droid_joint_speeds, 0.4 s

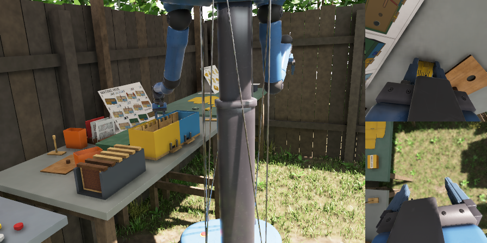R joints 35 7 133 9 -109 -12, 449 -433 304, 50 -17 -85, -31 -95 0, 94. L joints 17 26 56 0 -82 -17, 562 360 17, 0 0 -100, 0 -100 0, 40. Torso joints 786. Base. Camera -1379 282 505, 97 -4 -25, -5 -100 -6

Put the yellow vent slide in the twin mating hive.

[0.00, 0.00, 0.00, 0.00, 0.00, 0.00, 0.00, 0.00, 0.00, 0.00, 0.00, 0.00, 0.00, 1.00, 0.000, 0.000, 0.000, 0.000]
